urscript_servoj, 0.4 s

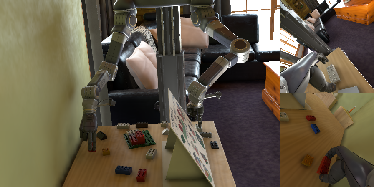R joints 24 38 -33 49 27 -45 -23, 650 -262 58, 4 -11 -99, 96 29 1, 57, tips 15 10 125, 24 83 125, 6 83 125, -9 40 60, -21 39 54. L joints 39 60 -110 69 94 -89 -137, 350 194 46, -1 -1 -100, 99 16 -1, 76, tips 15 -1 124, 24 -92 125, 7 -92 125, -10 -40 66, -22 -39 60. Torso joints 649. Base. Camera 2009 310 777, -92 -22 -32, -21 97 -8
servoj([0.4262, 0.6697, -0.5704, 0.8522, 0.4674, -0.7891, -0.3952]) # right
rq_move(103) # right
set_thumb([0.015, 0.010, 0.125]) # right
set_index([0.024, 0.083, 0.125]) # right
set_middle([0.006, 0.083, 0.125]) # right
set_ring([-0.009, 0.040, 0.060]) # right
set_little([-0.021, 0.039, 0.054]) # right
servoj([0.6851, 1.0393, -1.9194, 1.2023, 1.6346, -1.5474, -2.3885]) # left
rq_move(53) # left
set_thumb([0.015, -0.001, 0.124]) # left
set_index([0.024, -0.092, 0.125]) # left
set_middle([0.007, -0.092, 0.125]) # left
set_ring([-0.010, -0.040, 0.066]) # left
set_little([-0.022, -0.039, 0.060]) # left
set_torso([0.649])
set_base([0.000, 0.000, 0.0000])

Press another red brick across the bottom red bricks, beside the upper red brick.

servoj([0.4478, 0.4271, -0.6664, 1.2725, 0.2838, -0.9551, -0.2359]) # right
rq_move(142) # right
set_thumb([0.018, 0.046, 0.117]) # right
set_index([0.022, 0.064, 0.123]) # right
set_middle([0.006, 0.064, 0.121]) # right
set_ring([-0.009, 0.041, 0.057]) # right
set_little([-0.021, 0.040, 0.052]) # right
servoj([0.6835, 1.0388, -1.9189, 1.1999, 1.6347, -1.5473, -2.3894]) # left
set_ring([-0.010, -0.040, 0.065]) # left
set_little([-0.021, -0.039, 0.059]) # left
set_base([0.000, 0.000, 0.0005])
